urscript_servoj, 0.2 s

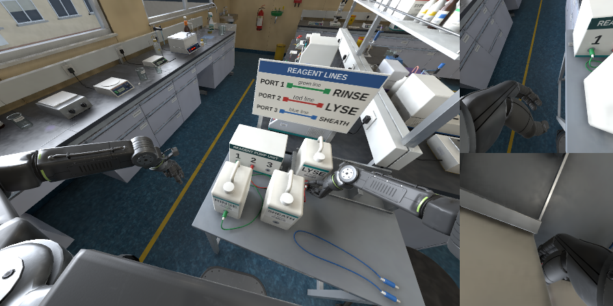R joints 68 49 -105 69 114 -44 127, 554 -264 52, 38 78 -50, -34 -39 -86, 7, tips 10 30 104, 21 49 107, 5 49 106, -9 36 47, -18 35 43. L joints 76 78 -99 121 69 -56 85, 409 273 162, -27 -47 -84, -78 -40 48, 28, tips 13 -19 104, 20 -60 105, 5 -60 105, -9 -34 55, -18 -34 49. Torso joints 870. Base. Camera 131 16 688, 65 13 -75, 20 -98 0
servoj([1.1910, 0.8561, -1.8263, 1.2051, 1.9869, -0.7743, 2.2126]) # right
rq_move(233) # right
set_thumb([0.010, 0.030, 0.104]) # right
set_index([0.021, 0.049, 0.107]) # right
set_middle([0.005, 0.049, 0.106]) # right
set_ring([-0.009, 0.036, 0.047]) # right
set_little([-0.018, 0.035, 0.043]) # right
servoj([1.3213, 1.3543, -1.7336, 2.1100, 1.1965, -0.9795, 1.4851]) # left
rq_move(166) # left
set_thumb([0.013, -0.019, 0.104]) # left
set_index([0.020, -0.060, 0.105]) # left
set_middle([0.005, -0.060, 0.105]) # left
set_ring([-0.009, -0.034, 0.055]) # left
set_little([-0.018, -0.034, 0.049]) # left
set_torso([0.870])
set_base([0.000, 0.000, 0.0000])

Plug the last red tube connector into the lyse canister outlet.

servoj([1.2025, 0.8605, -1.8472, 1.2177, 1.9945, -0.7598, 2.2140]) # right
rq_move(255) # right
set_thumb([0.015, 0.054, 0.093]) # right
set_index([0.017, 0.033, 0.100]) # right
set_middle([0.004, 0.037, 0.099]) # right
servoj([1.3231, 1.3568, -1.7325, 2.1134, 1.1976, -0.9818, 1.4851]) # left
rq_move(165) # left
set_thumb([0.013, -0.018, 0.104]) # left
set_middle([0.005, -0.061, 0.105]) # left
set_torso([0.869])
